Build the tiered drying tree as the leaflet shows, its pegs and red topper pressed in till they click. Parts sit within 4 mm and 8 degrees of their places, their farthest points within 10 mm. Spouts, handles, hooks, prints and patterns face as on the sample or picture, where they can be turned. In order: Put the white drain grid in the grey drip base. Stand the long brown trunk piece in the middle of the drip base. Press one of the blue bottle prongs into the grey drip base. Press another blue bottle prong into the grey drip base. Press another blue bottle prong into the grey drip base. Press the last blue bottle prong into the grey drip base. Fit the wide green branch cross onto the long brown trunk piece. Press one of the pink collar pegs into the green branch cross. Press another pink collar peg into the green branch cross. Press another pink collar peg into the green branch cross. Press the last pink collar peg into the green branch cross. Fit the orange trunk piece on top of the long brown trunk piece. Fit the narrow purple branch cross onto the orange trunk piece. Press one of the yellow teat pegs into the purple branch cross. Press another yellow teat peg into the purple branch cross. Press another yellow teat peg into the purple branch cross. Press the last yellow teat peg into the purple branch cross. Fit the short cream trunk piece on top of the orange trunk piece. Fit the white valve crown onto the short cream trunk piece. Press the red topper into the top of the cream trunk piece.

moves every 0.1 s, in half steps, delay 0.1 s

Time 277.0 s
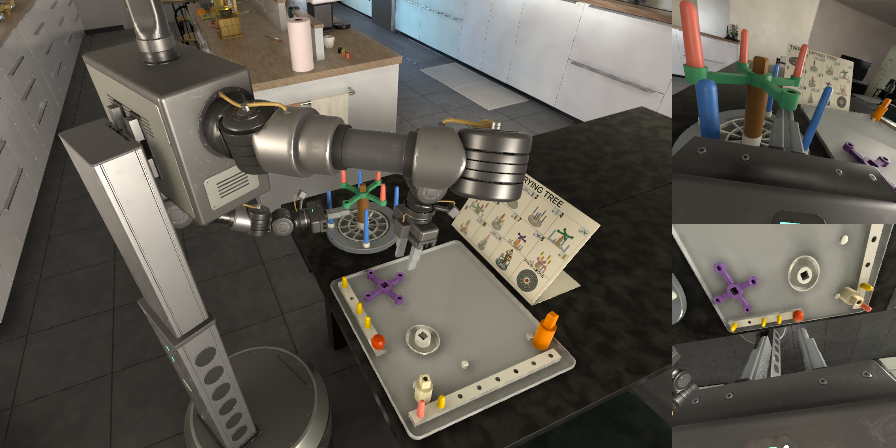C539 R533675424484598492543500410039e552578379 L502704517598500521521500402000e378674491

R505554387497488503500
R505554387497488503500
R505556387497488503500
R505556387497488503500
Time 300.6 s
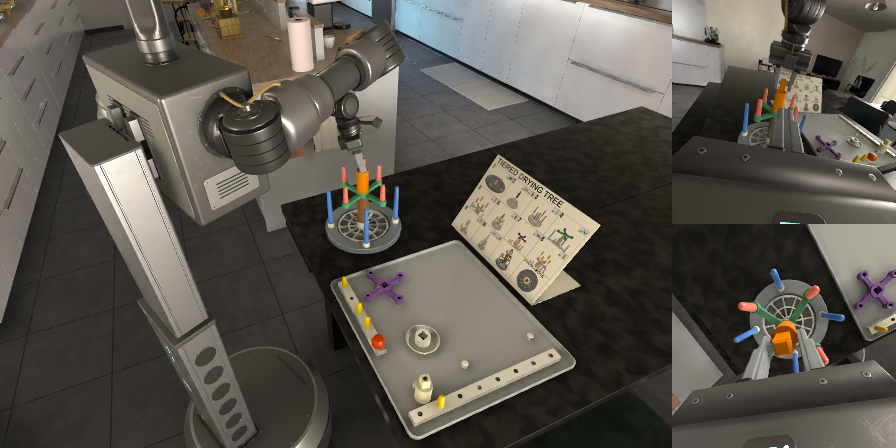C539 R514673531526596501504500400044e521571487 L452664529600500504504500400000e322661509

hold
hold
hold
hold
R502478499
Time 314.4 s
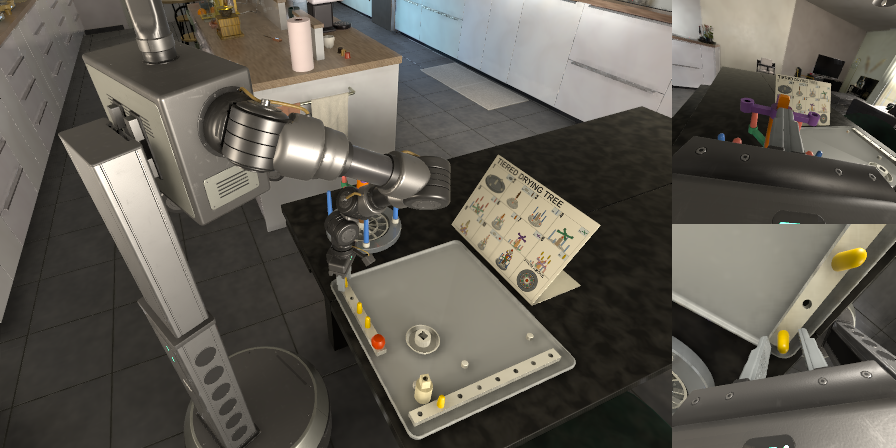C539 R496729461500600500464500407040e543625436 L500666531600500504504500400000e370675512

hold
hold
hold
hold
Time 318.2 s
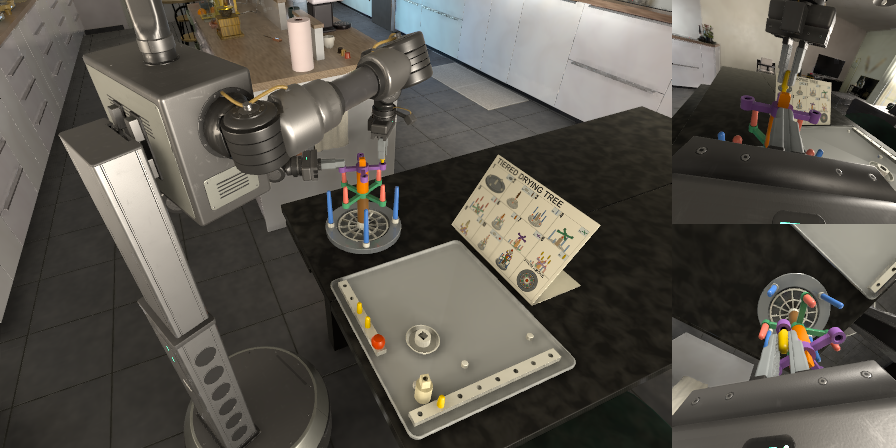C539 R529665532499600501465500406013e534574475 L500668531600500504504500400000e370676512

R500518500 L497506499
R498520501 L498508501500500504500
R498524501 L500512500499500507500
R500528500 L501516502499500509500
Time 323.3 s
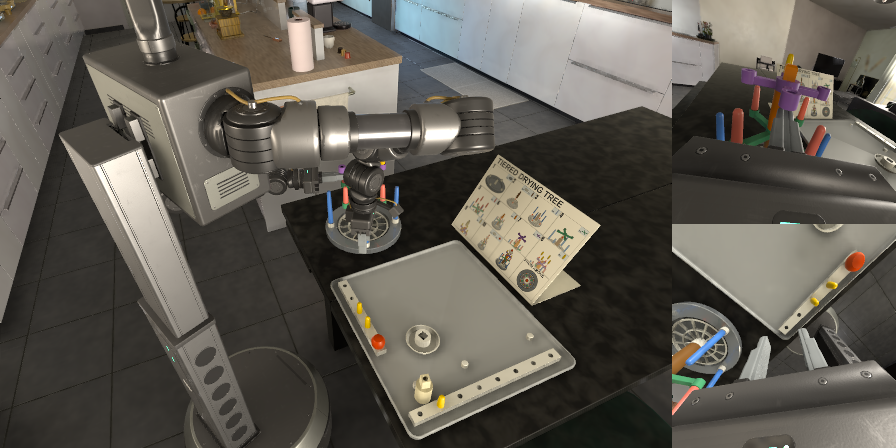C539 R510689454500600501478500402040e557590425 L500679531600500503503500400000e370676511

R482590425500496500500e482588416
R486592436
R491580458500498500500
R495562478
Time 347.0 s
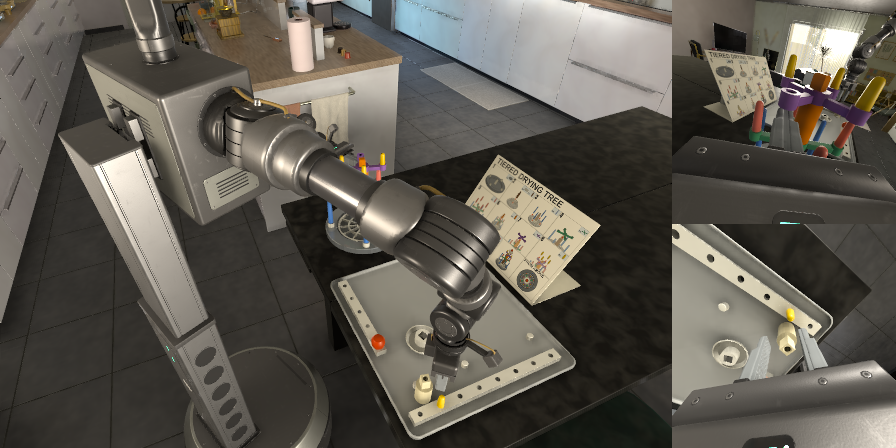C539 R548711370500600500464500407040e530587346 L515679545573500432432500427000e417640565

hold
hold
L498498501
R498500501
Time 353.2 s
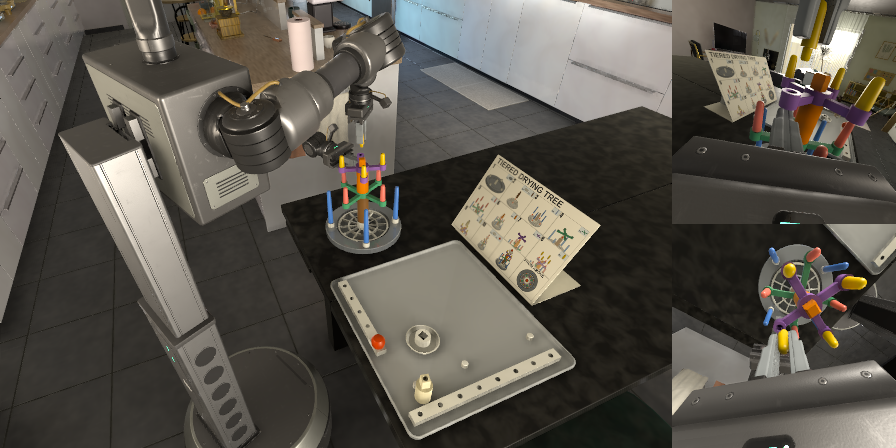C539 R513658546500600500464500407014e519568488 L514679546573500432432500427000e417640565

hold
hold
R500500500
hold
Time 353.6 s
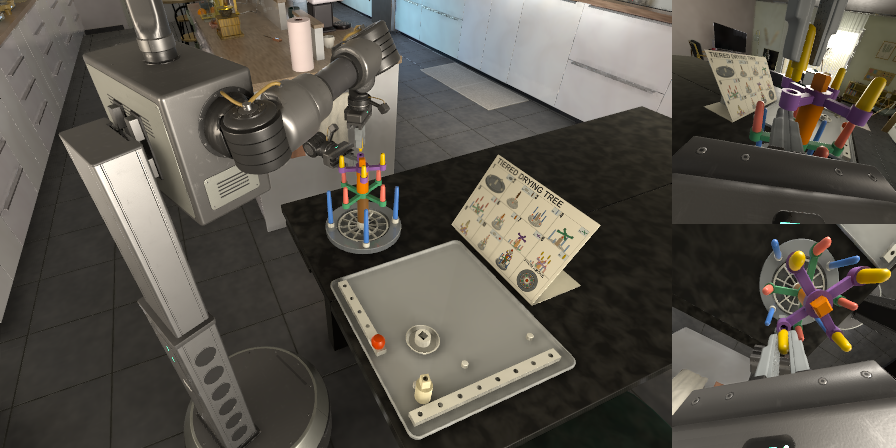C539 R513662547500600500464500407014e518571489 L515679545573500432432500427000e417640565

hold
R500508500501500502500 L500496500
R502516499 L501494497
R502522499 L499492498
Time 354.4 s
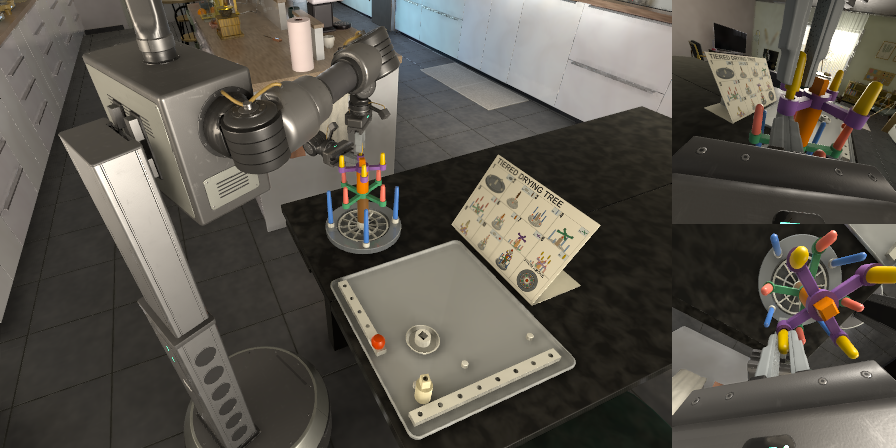C539 R513666548499600501464500407014e518574490 L515678545573500432432500427000e416641565

R500522500 L501488497497500497500
R500526500 L501484497496500495500
R499530498 L502480499495500493500
R499532498 L502476499494500492500
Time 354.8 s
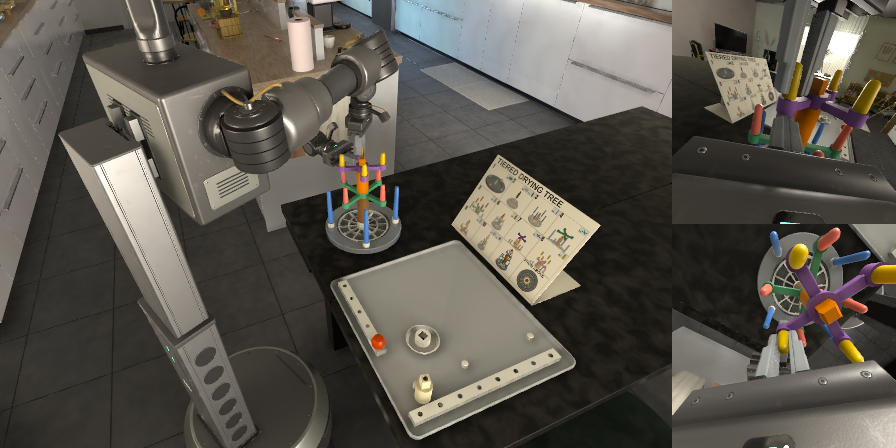C539 R513669548498600500464500407014e517576490 L514678545574500432432499426000e415641565

R501538497 L502472499
L504470498
hold
R503526497 L504476498498502494500
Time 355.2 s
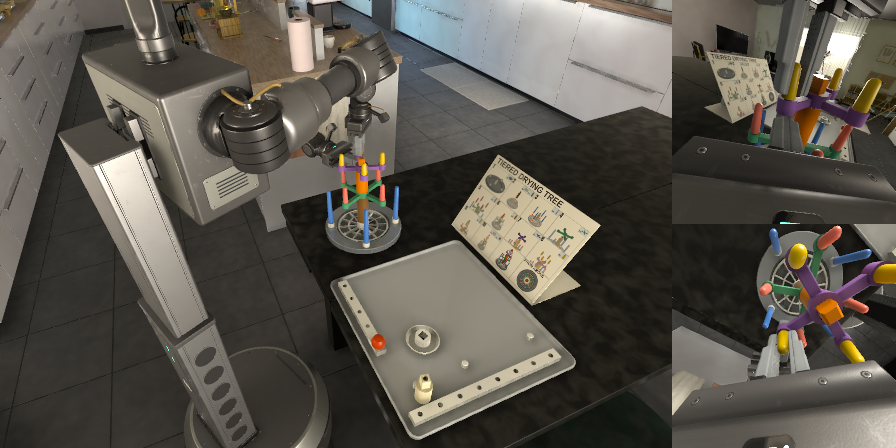C539 R512669548498600500464500407014e517577490 L514678545574499433433499426000e414642565

R503516497 L504484498500502496500
R501508497 L504490498501500497500
R501502497499498498500 L502494499501500497500
R499502498
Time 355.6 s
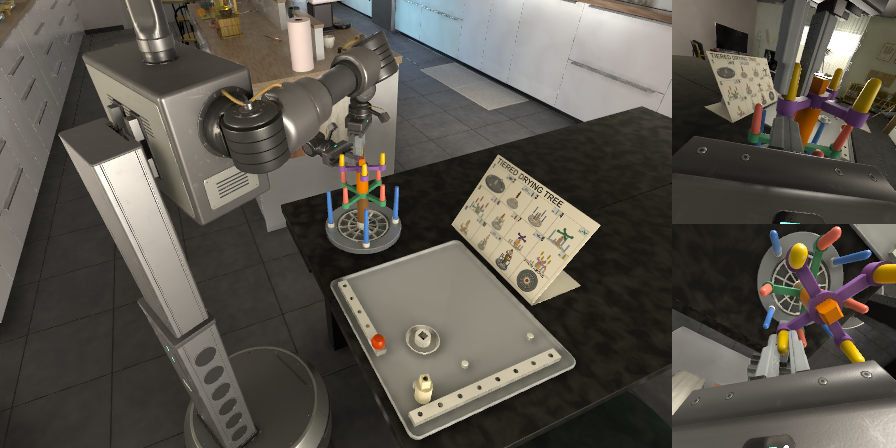C539 R513669548498600501464500407014e517576490 L514678545574500433433500426000e414642565

L500496500
hold
R499504498 L500498500500500500500
hold
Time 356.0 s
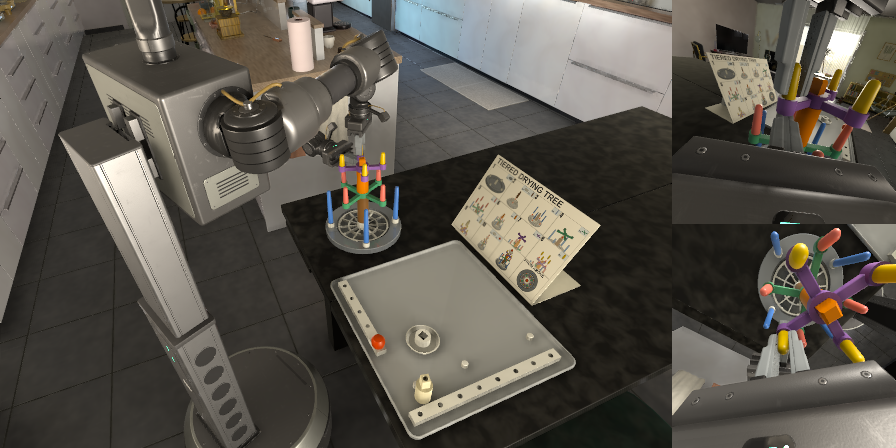C539 R513669548499600500465500406014e517576490 L514677545574500433433500426000e414642565

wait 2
R499502498 L500504500
R499500498500500500526 L500510500500500500500
R499498498
L499508498
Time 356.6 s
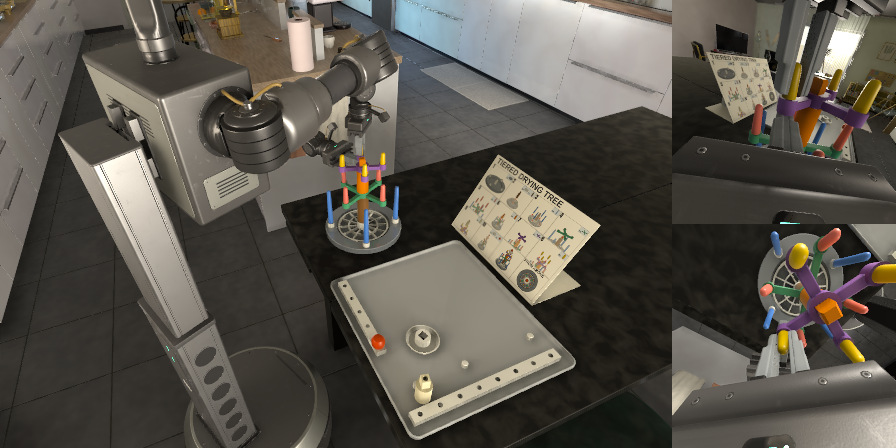C539 R513669548499600501465500406015e517576490 L514678546574500433433500426000e415641565

hold
hold
hold
hold
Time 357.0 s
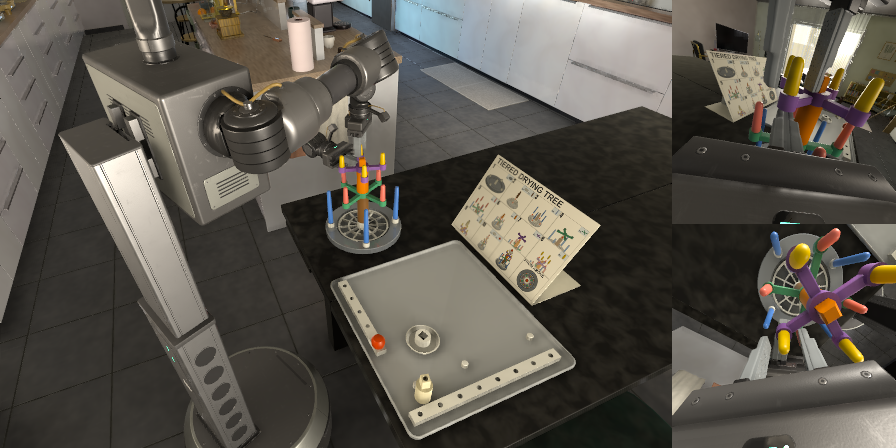C539 R513668548499600501465500406040e517576490 L514679545574500433433500426000e415641565

hold
R499478498 L482500514
R500454496 L466500532
R501428487e515442483 L446500548
R503420475500498500504 L440498553
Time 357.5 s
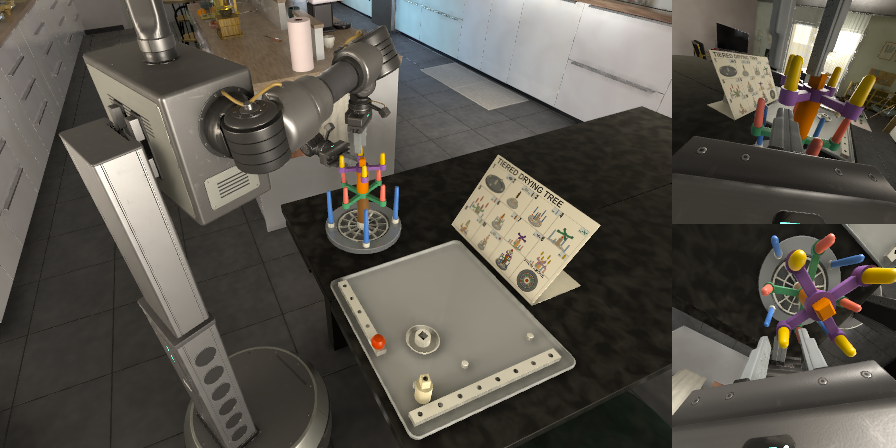C539 R513663547499600501465500406040e518573489 L511679549574500433433500426000e413642566

R506422458500496500500 L437498557
R510436440498494501500 L438498554
R513452423498494501500 L440500553
R518468412500492500500e556456431 L442500552
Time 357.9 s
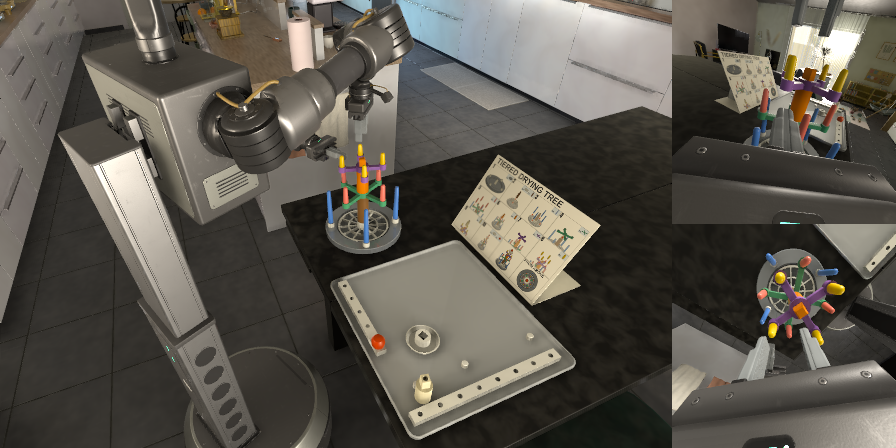C539 R514649537499600500468500405044e527560479 L497679561574500433433500426000e403639574

R519484399500492500500e559456419 L446500548
R518496386498490501500e560468414 L454498541
R517508380498490501500e564488408 L471498525
R520518377498490501500e561500407
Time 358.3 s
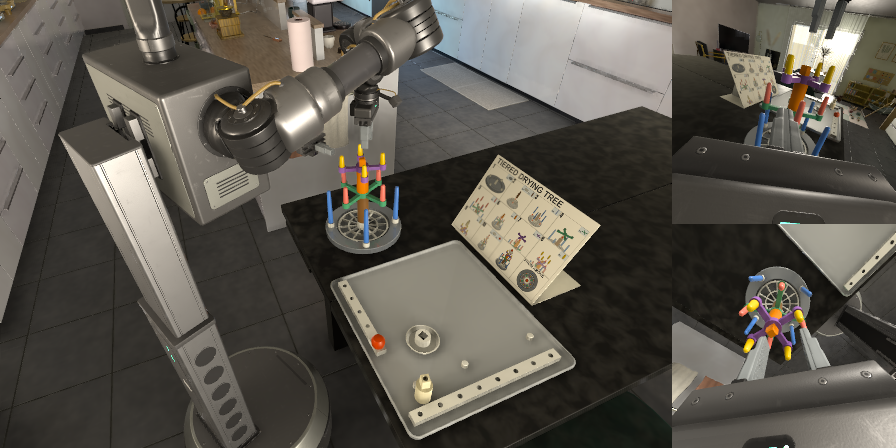C539 R517647520499600500473500404044e535554468 L489679569574500433433500426000e400637577

R523526378500490500500
R521530379498490501500
R519534379498490501500
R518538382498490501500
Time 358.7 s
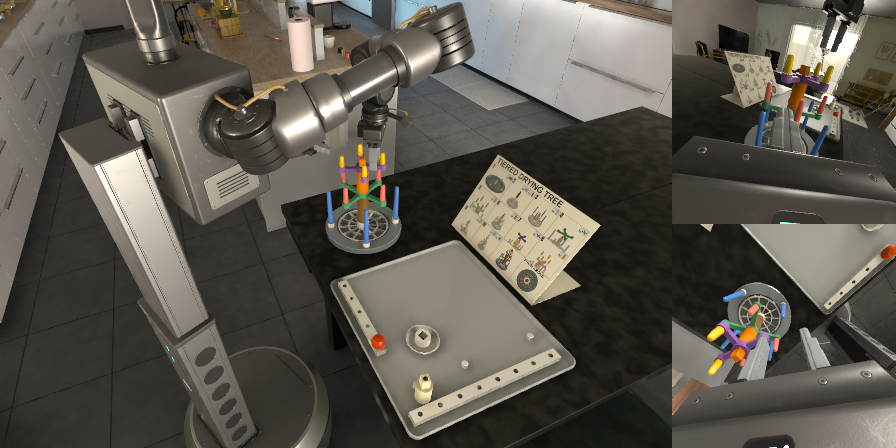C539 R521651497499600500479500402044e546555450 L489679569574500433433500426000e399636578

R518542382500490500500
R519542384500490500500
R519544384500490500500
R520546386498490501500
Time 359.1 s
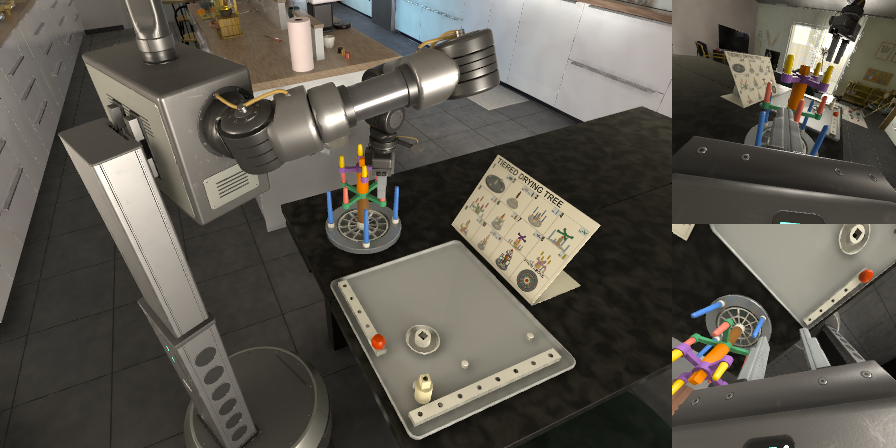C539 R524659475499600501486500401044e554561432 L489679569574500433433500426000e399636578

R518548386498490501500
R518548386499490498500
R518548386499490498500
R518548386499492498500
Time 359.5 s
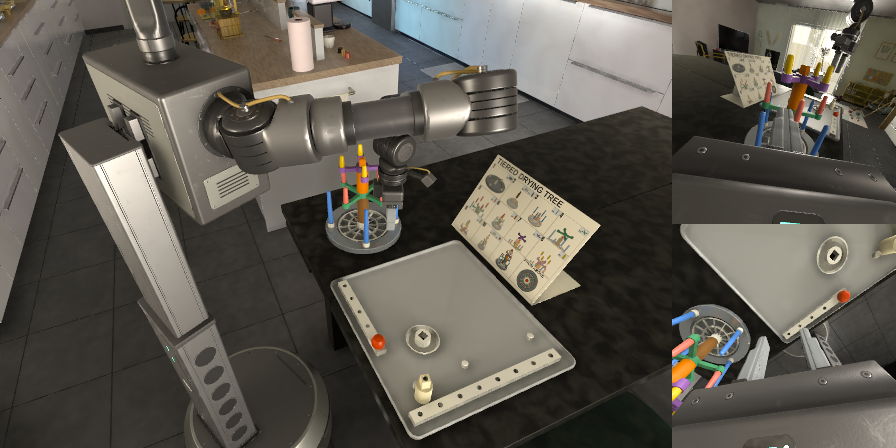C539 R528668453500600500493500400044e557570411 L489679569574500433433500426000e399636578

R518550386500492500500
R518550386500490500500
R518548388500490500500e455548361
R520548386499490498500e444544365
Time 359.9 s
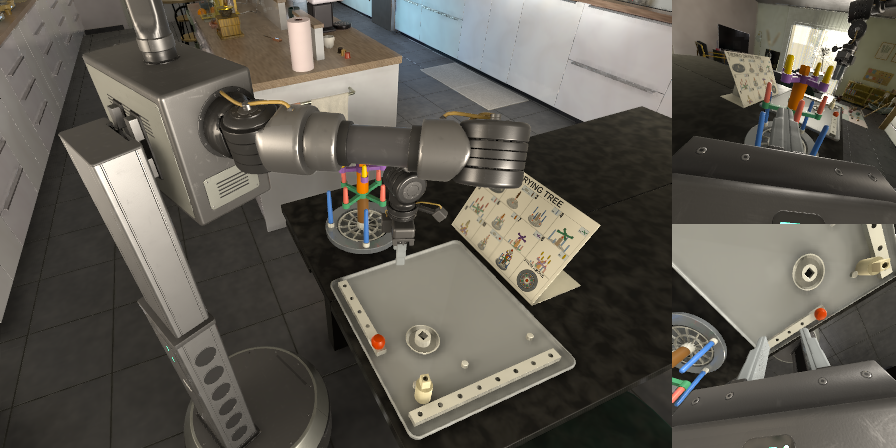C539 R531678432499600500499500400044e554578386 L489679569574500433433500426000e399636578

R519550384499490498500
R518550386500490500500
R518548386500490500500
R518548386500490500500
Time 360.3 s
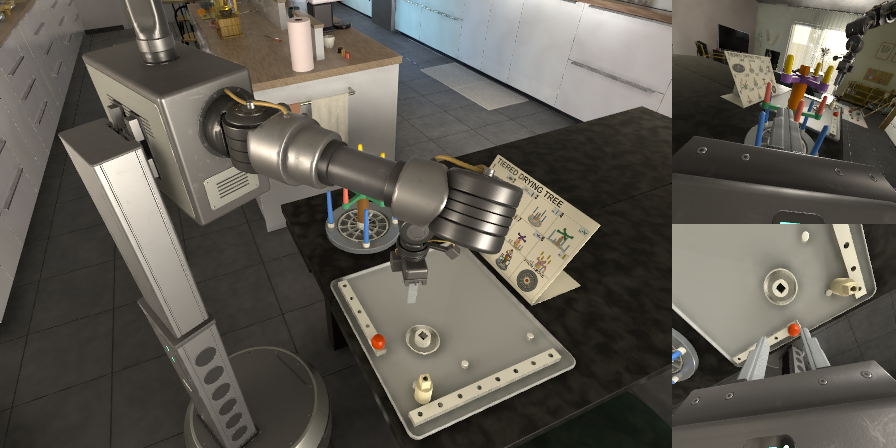C539 R535688408499600500506500400044e539585356 L489679569574500433433500426000e399636578

R518548386499490498500
R518548388499490498500
R519550390499490498500e456490451
R519550399500492500500
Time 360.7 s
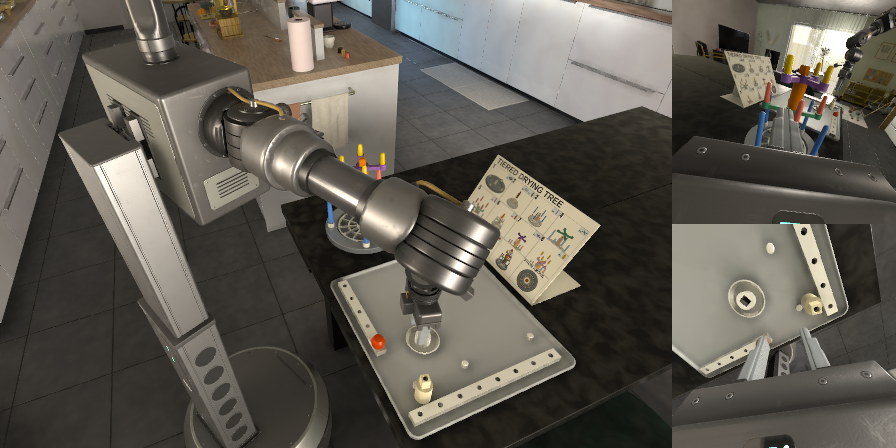C539 R538698386500600500512500401044e528585343 L489679569574500433433500426000e399636578

R514546425500494500500
R509540453
R503526481
R500512494499498498500
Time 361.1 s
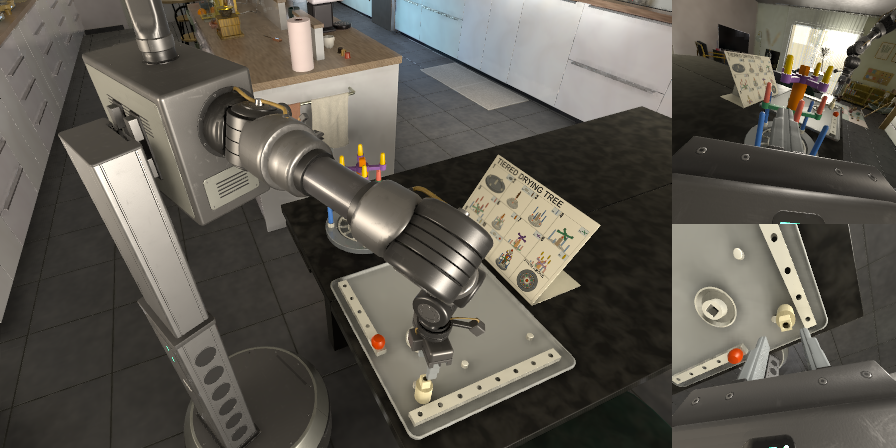C539 R540705375500600500515500401044e527584342 L489679569574500433433500426000e399636578

hold
hold
hold
hold
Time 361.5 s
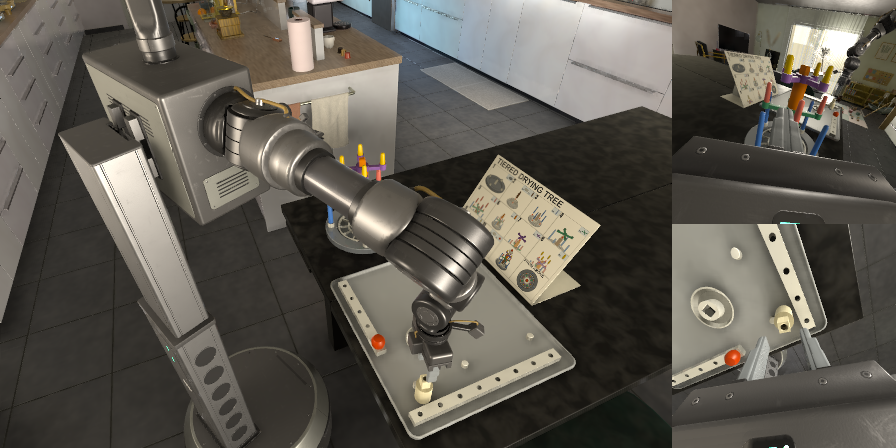C539 R540706375500600499516499401044e527585343 L489679569574500433433500426000e400636578

R500520500
R500544500501502502500
R500562500
R501566502e533536543
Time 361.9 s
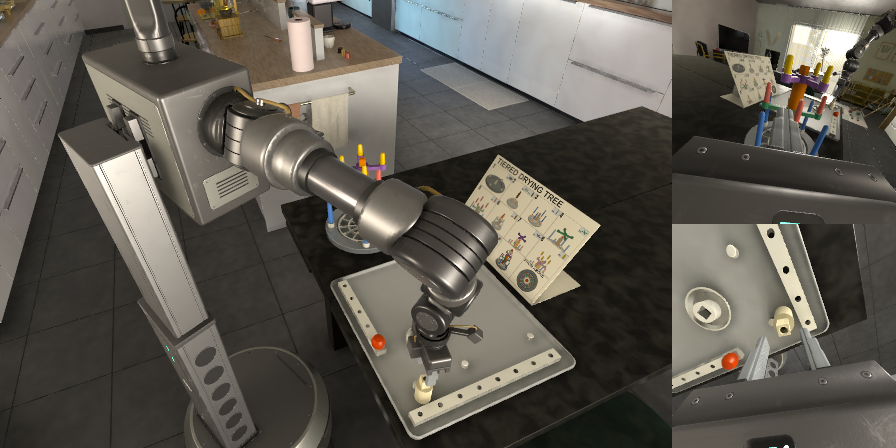C539 R540712375500600500515500401044e532587347 L489679569574500433433500426000e399636578

R501556502e522536532
R497542499e513530521
R497520499e507516512
hold
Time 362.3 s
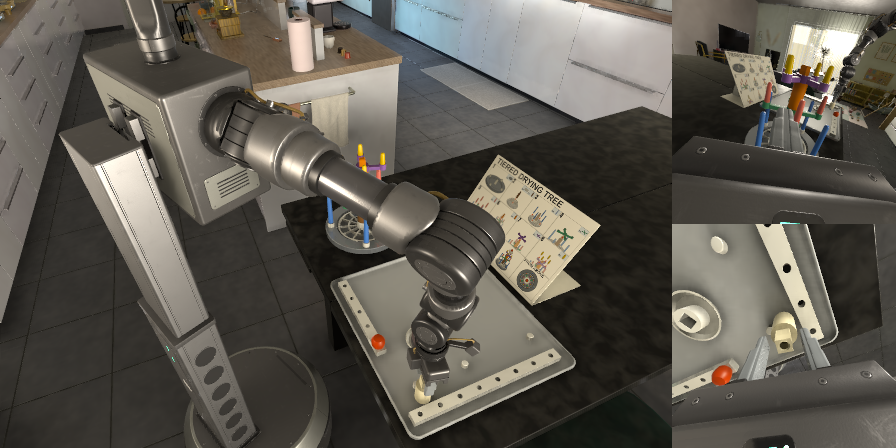C539 R540721375499600500515500401044e535592352 L489679569574500433433500426000e399636578

R501500502
R500500500502500499460
R500500500502500499460
R499500498500500500460
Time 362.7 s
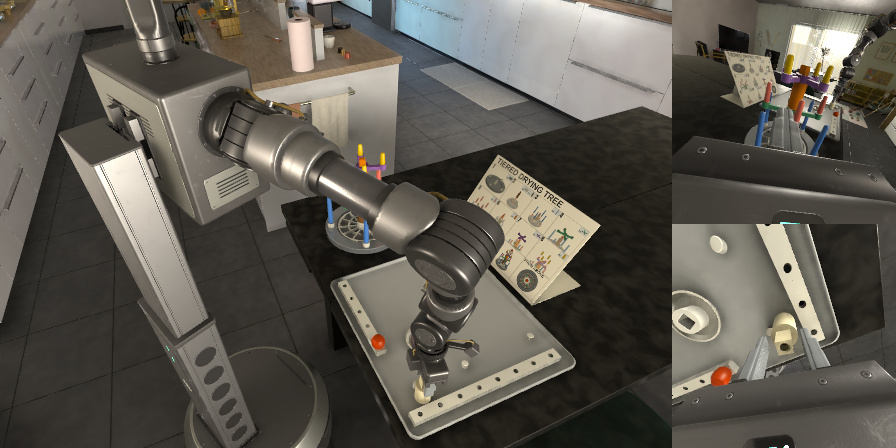C539 R540721375500600500515500401044e535593352 L489679569574500433433500426000e399636578

R500498500500500500462
hold
hold
hold
hold
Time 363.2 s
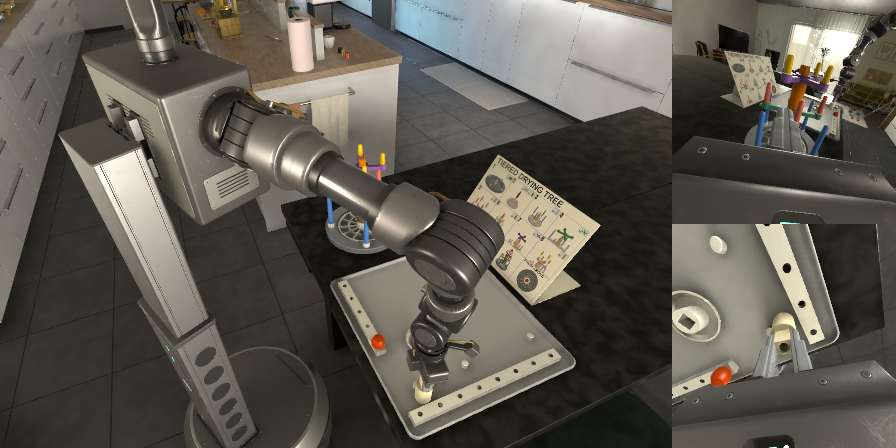C539 R540721375500600500515500401018e535593352 L489679569574500433433500426000e399636578

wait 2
R500478500
R499452503
R499420509
R498400520
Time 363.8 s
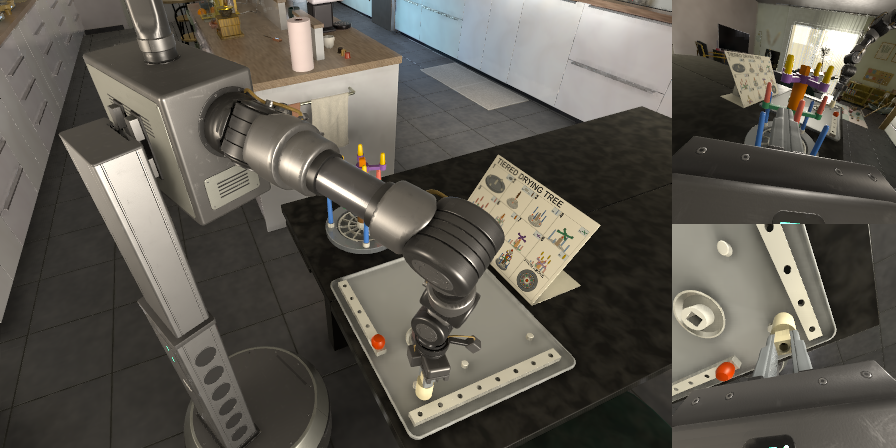C539 R540713376500600500515500401018e532588348 L489679569574500433433500426000e399636578

R498392538
R499394555
R498404574498502501500
R500412589
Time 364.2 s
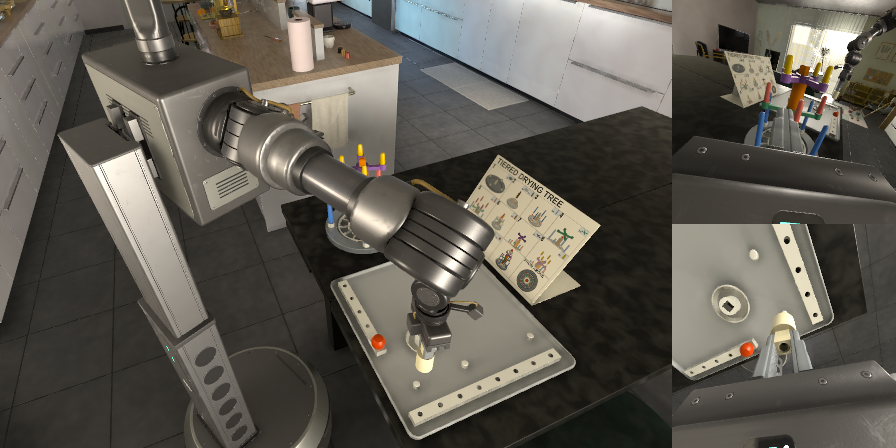C539 R540694385500600501514501401018e527581342 L489679569574500433433500426000e399636578

R500424600
R499434607500502500500
R497442612
R496448616500502500500
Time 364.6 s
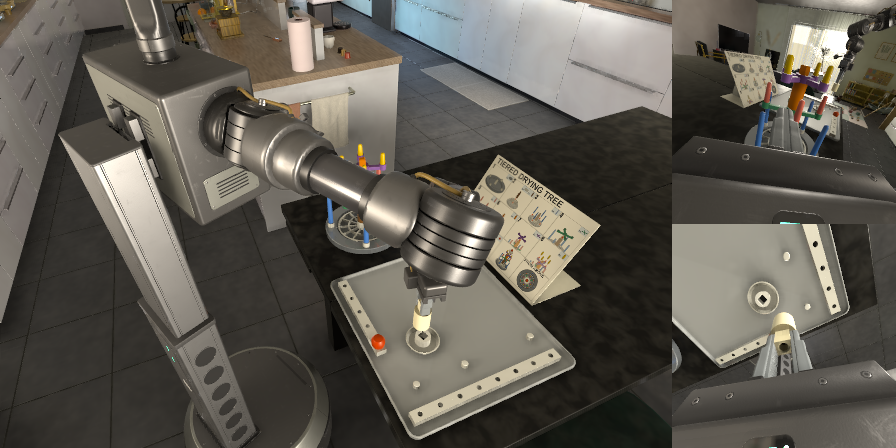C539 R540680404501600500513500401018e534584350 L489679569574500433433500426000e399636578

R496454616498502501500e573518597
R497458618e572508611
R495458619500504500500e569488623
R491458619e561468626
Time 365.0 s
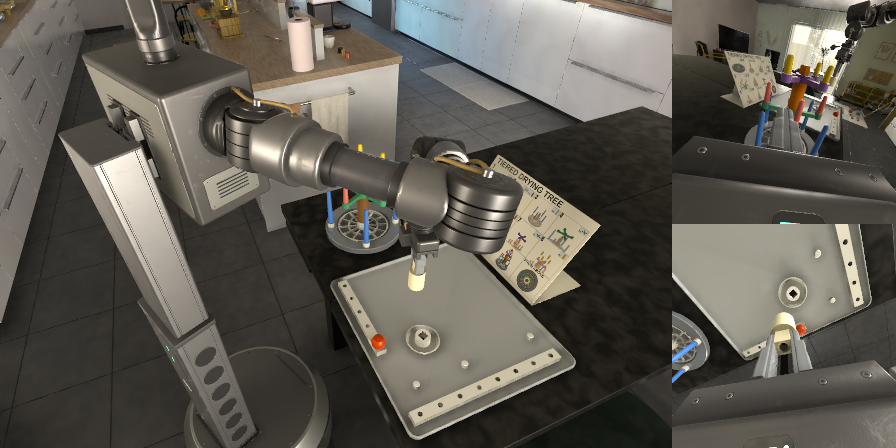C539 R540673423500600500512500401018e545587364 L489679569574500433433500426000e399636578

R488458618e553448632 Le502500499
R486458616501502502500e540432637
R483458615e527424638
R481456616500502500500e516424636
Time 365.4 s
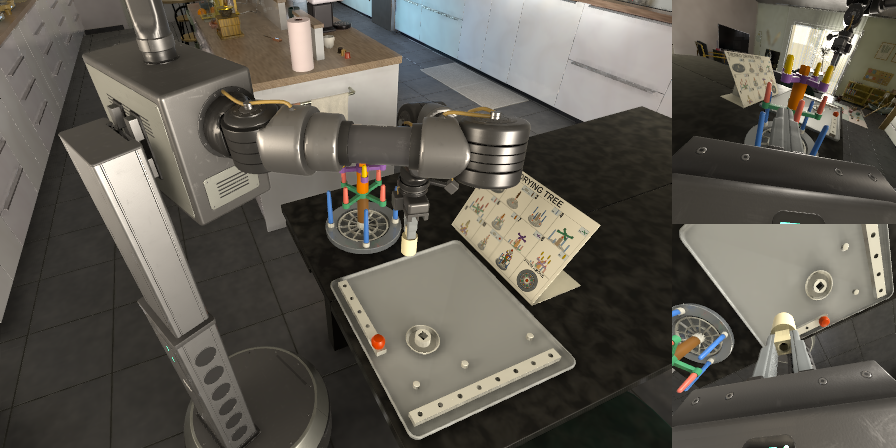C539 R537665445500600500510500400018e555579389 L489679569574500433433500426000e400636578

R479458615500502500500e506442630
R477458616e495440628
R474458615500502500500e486442623
R473458613500504500500
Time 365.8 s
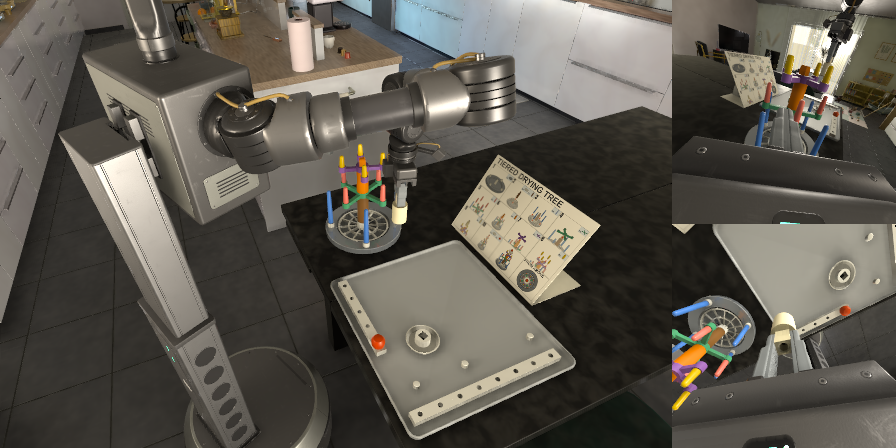C539 R533656470500600499509499400018e556563420 L489679569574500433433500426000e400635578

R469458613
R465458614
R463458613502502499500
R462458611e456466598
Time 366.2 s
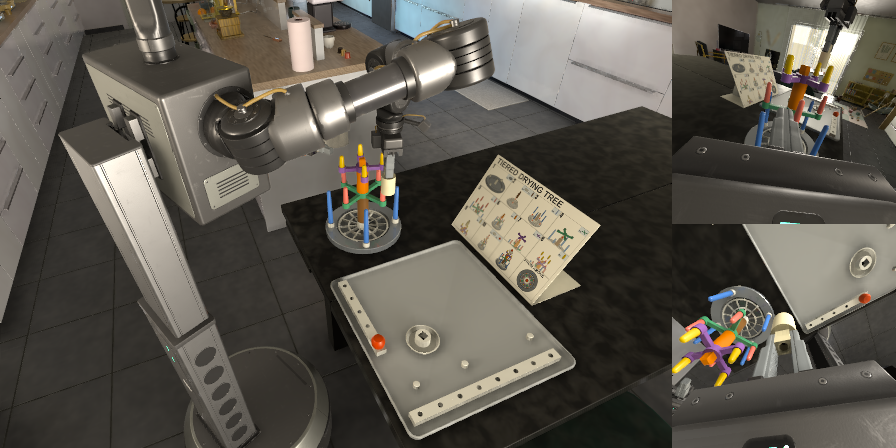C539 R528650489500600499507499400018e552558436 L489679569574500433433500426000e400636578

R462460611502502499500e444452599
R462462611500502500500e437454598
R461466614500504500500e434470597
R460474612e435488594
